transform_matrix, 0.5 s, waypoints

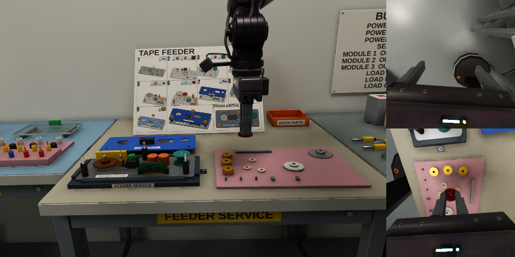R 309 -266 99, 0 0 -100, 64 -77 0, 19. L 486 355 158, 0 0 -100, 0 -100 0, 110. Base. Camera -14 278 307, 63 -71 -31, -76 -65 -4
right matrix: 0.769 0.640 0.002 0.309 0.640 -0.769 0.001 -0.266 0.003 0.000 -1.000 0.099; gripper: 0.019
left matrix: 1.000 0.000 -0.002 0.486 0.000 -1.000 -0.002 0.355 -0.002 0.002 -1.000 0.158; gripper: 0.110
base: 0.000 0.000 0.000

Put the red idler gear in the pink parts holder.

right matrix: 0.768 0.640 0.000 0.264 0.640 -0.768 -0.002 -0.308 -0.001 0.001 -1.000 0.032; gripper: 0.000
left matrix: 1.000 0.000 -0.001 0.486 0.000 -1.000 -0.001 0.355 -0.001 0.001 -1.000 0.158
base: 0.000 0.000 0.001
